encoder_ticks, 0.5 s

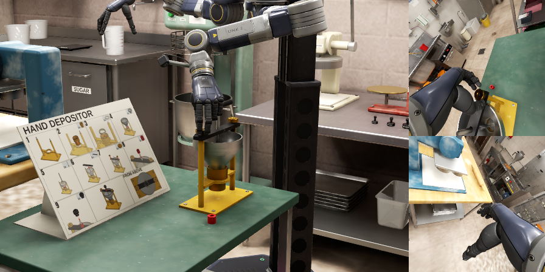R joints 61 96 -62 108 77 -89 45, 484 -238 1197, 0 0 -100, 100 0 0, 96, tips 15 -12 123, 21 106 124, 4 106 125, -13 107 122, -28 104 102. L joints 87 95 -104 109 55 -88 114, 364 498 1010, 1 0 -100, -5 -100 -1, 33, tips 15 -22 124, 24 -70 125, 6 -70 125, -9 -40 61, -22 -40 55. Torso joints 644. Base. Camera 765 2041 1419, -25 -93 -26, -97 26 0
2741,3137,1343,3272,2921,1031,2564,96,15,-12,123,21,106,124,4,106,125,-13,107,122,-28,104,102,3035,3131,860,3289,2674,1042,3348,33,15,-22,124,24,-70,125,6,-70,125,-9,-40,61,-22,-40,55,644,0,0,2048

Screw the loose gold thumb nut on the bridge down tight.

2742,3139,1347,3273,2924,1028,2565,96,15,-12,123,21,106,124,4,106,125,-13,107,122,-28,104,102,2856,3179,803,3072,2958,881,3732,24,15,-27,124,24,-66,125,6,-67,125,-10,-40,66,-21,-39,59,642,0,0,2048
